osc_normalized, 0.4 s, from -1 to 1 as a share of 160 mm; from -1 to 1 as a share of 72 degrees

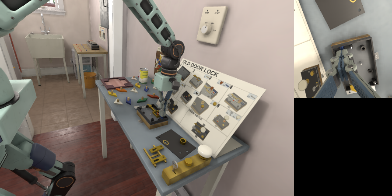R 604 18 63, 0 0 -100, -99 -15 0, 0. Base. Camera 308 -491 429, 34 82 -46, 94 -34 9

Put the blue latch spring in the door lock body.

[-0.002, -0.004, -0.132, 0.000, 0.000, 0.000, 1.00, 0.000, 0.000, 0.000]
